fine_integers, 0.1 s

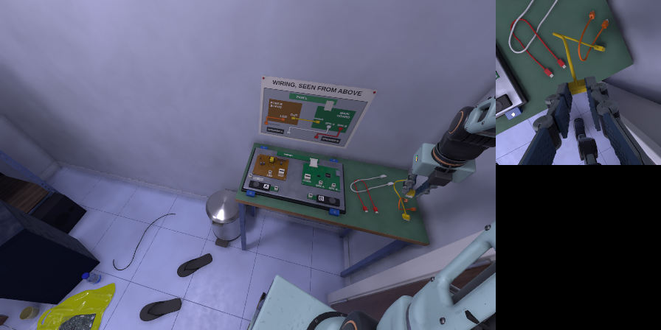R 520 -94 225, 22 -15 -96, 7 -98 17, 21. Base. Camera -15 174 741, 54 32 -78, 51 -86 0
51957,-9398,22512,29595,1344,3152,2082,0,0,0

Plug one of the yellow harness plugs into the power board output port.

52244,-7720,25512,29884,-151,5661,0,2,11,3
